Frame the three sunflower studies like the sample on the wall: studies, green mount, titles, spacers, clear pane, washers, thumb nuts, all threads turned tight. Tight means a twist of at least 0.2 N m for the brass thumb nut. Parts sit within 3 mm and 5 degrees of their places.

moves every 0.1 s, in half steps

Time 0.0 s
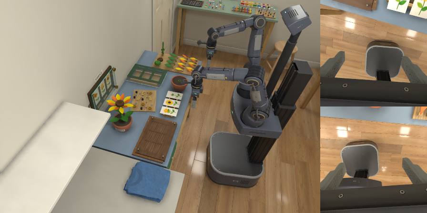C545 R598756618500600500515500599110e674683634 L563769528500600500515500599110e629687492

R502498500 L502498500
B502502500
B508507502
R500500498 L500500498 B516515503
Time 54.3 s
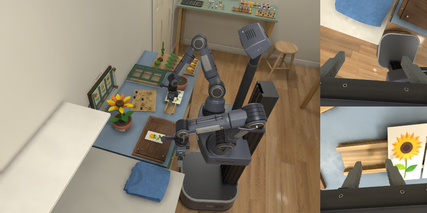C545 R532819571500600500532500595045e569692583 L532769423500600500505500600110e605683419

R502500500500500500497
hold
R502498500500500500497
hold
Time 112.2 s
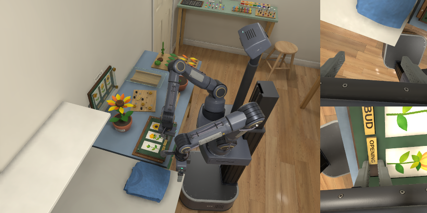C545 R520824490500600500405500531015e534716548 L531769403500600500505500600110e602682420

hold
R502500500500500500510
R502500500500500500509
hold
hold
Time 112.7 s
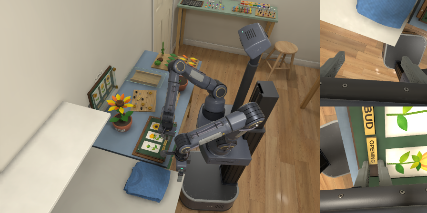C545 R520825489500600500405500531022e534716548 L531769403500600500505500600110e602682420

hold
hold
R502486502
R501466504500502502500
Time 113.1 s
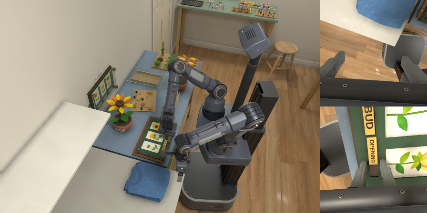C545 R520824489501600500405500531024e534715548 L531769403500600500505500600110e602682420

R494450519500510502535
R478448548500524500500
R465460574500536500500e522478565
R457480589500544500500
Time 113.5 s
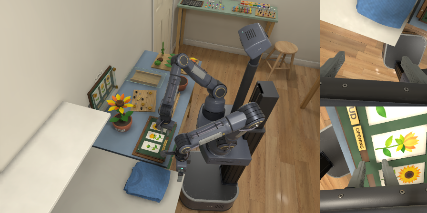C545 R516814498500600500411500545038e539709557 L531769403500600500505500600110e602682420

R452494597500546500500
R451500599500548500500
R454502597500548500500
R454500595500548500500
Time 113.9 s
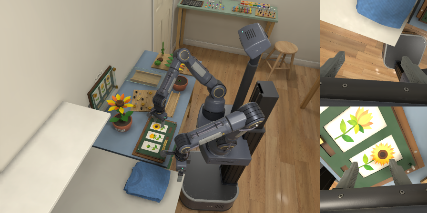C545 R506814518500600500431500573059e542708569 L531769403500600500505500600110e602682420

R451500599500548500500
R451500599500548500500
R452500597500548500500
R452498597502548502500e505512537
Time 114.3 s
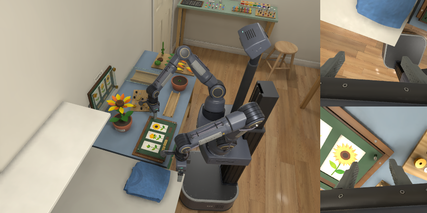C545 R495814538501600500460501592059e545708577 L531769403500600500505500600110e602682420

R451500599502548500500e502516534
R451500599500548500500
R452500595500548500500
R454500595502548500500
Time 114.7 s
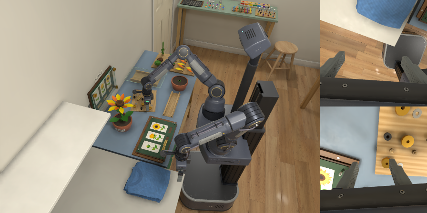C545 R485814559501600500495500600059e545712583 L531769403500600500505500600110e602682420

R454500595500548502500
R454500595500546502500
R454502595502546500500
R454506593502546500500
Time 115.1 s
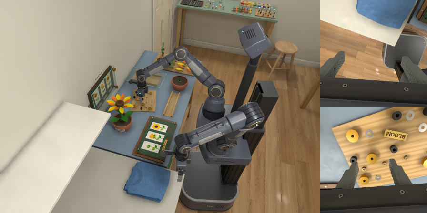C545 R475815579500600500529500596059e543718587 L531769403500600500505500600110e602682420

R460512578500540500500
R473518559500530502500
R486518533500516502500
R494508513
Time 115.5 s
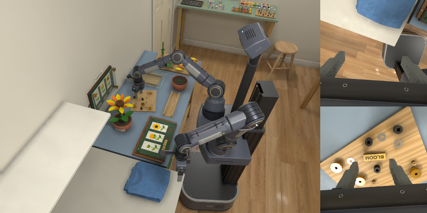C545 R468818592500600500549500587059e539725589 L531769403500600500505500600110e602682420

hold
R502498498502500500500
hold
hold
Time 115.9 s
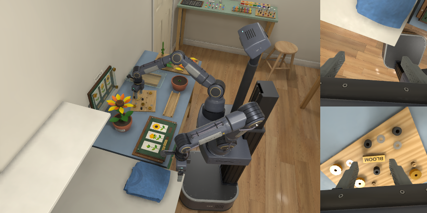C545 R468818592500600500550500587059e539726589 L531769403500600500505500600110e602682420

R502518500
R504538502
R504540502
R502530500
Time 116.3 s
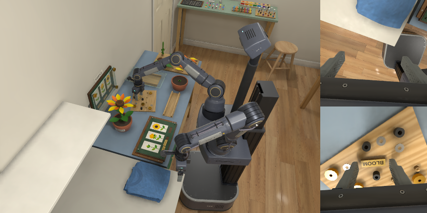C545 R469824592500600500550500587059e538729589 L531769403500600500505500600110e602682420

R502514500
R502504500
hold
R502498498500500500494
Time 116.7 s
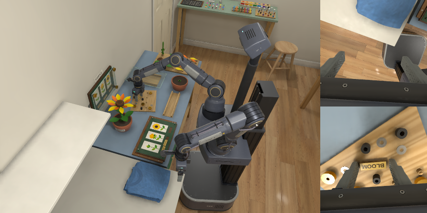C545 R468827592500600500550500587059e537730589 L531769403500600500505500600110e602682420

hold
hold
hold
R502498500500500500494
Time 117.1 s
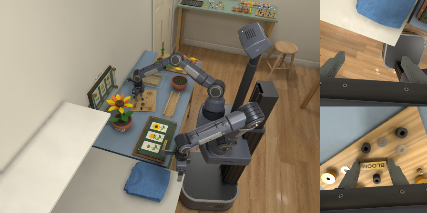C545 R469826592500600500550500587050e537730589 L531769403500600500505500600110e602682420

hold
R500498500500500500494
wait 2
R502500500
hold
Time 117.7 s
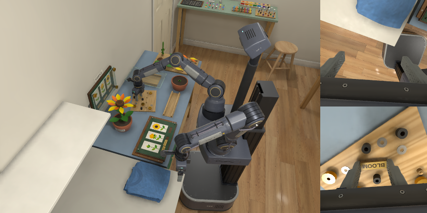C545 R468826592500600500550500587049e537730589 L531769403500600500505500600110e602682420

hold
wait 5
R504478500e507494507
R504456497500496500500
R512436483500482502500
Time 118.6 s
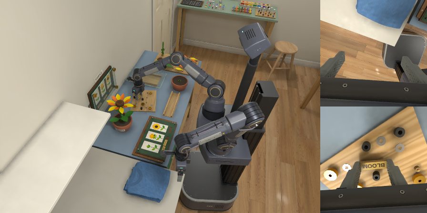C545 R469824592500600500550500587049e539728590 L531769403500600500505500600110e602682420

R527434465500462500500
R541452447500438500500
R550478436500420498500
R553496430498414498500
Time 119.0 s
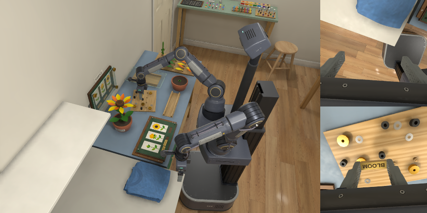C545 R475813584500600501518500598049e545717589 L531769403500600500505500600110e602682420

R553498428498414500500
R555500428500414500500
R556500426500414500500e516484504
R556500426500414500500
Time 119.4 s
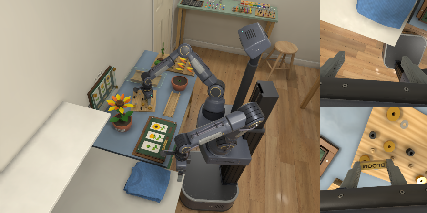C545 R487813566500600501449499586049e549712590 L531769403500600500505500600110e602682420

R555500430498414500500
R555500428498412500500
R555500430500414500500
R555500428500414500500
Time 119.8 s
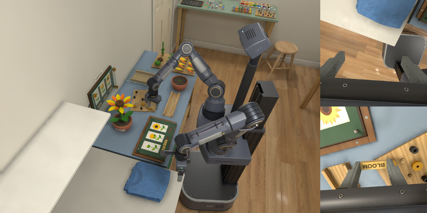C545 R498813552500600500408500540049e551710589 L531769403500600500505500600110e602682420

R556498426500414498500
R553498428500414498500e491506493
R555500430500414500500e487508492
R557502429498412500500
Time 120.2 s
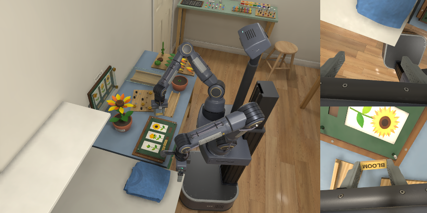C545 R509814537500600501402500478049e549710587 L531769403500600500505500600110e602682420

R555500428498414500500
R553500430500416500500
R555500428500414500500
R553508432500418500500
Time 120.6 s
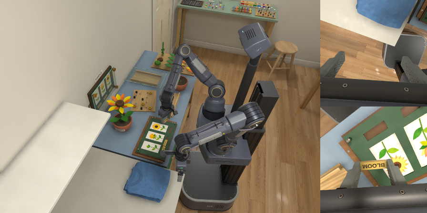C545 R520814521500600500434500425049e545711582 L531769403500600500505500600110e602682420

R550520438498424500500e464530467
R533534458498450500500
R517542480500476500500
R507530495500492500500
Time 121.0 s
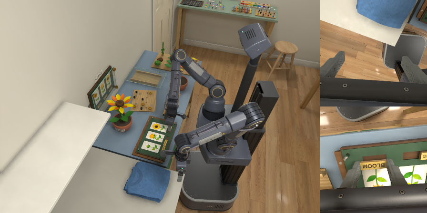C545 R528820512500600500468500405049e538717575 L531769403500600500505500600110e602682420

R502510500
hold
hold
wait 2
R500498502
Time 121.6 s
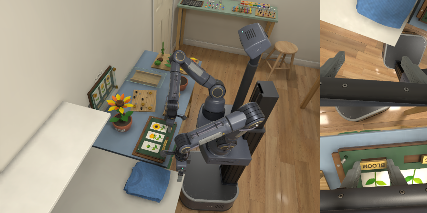C545 R528822512500600500469500405049e537718575 L531769403500600500505500600110e602682420

hold
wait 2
R502502500
R500506500
R500510500
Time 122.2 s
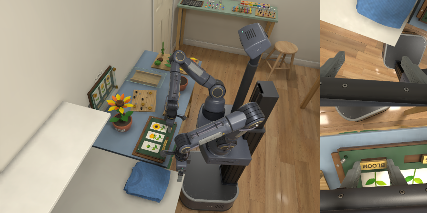C545 R527822512500600500469500405049e537718575 L531769403500600500505500600110e602682420

R502510500
R502508500
R502506500
hold
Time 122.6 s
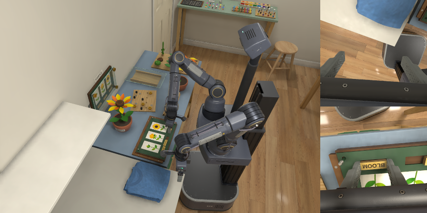C545 R527824512500600500468500405049e536720574 L531769403500600500505500600110e602682420

hold
R502500502
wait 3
R502498500500498500510 L513498490
R502498500500498500509 L525498477
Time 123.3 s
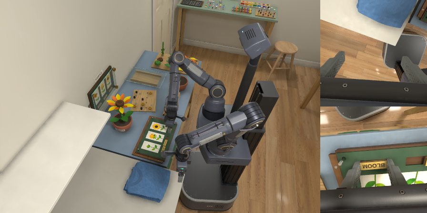C545 R527825512500600500469500405050e536720574 L532769401500600500505500600110e603682420

L537498464
L539498461
L535498464
R502496500 L525500475
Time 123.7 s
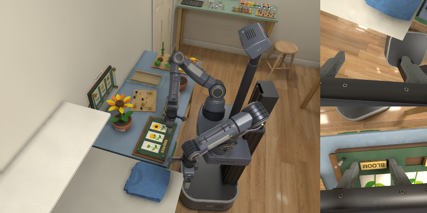C545 R527824512500600500469500405058e536720574 L539769394500600500505500600110e607682421

R500476502 L514500486
R495454507500502500494 L507498495
R472446531500510500500
R449456556500516500494
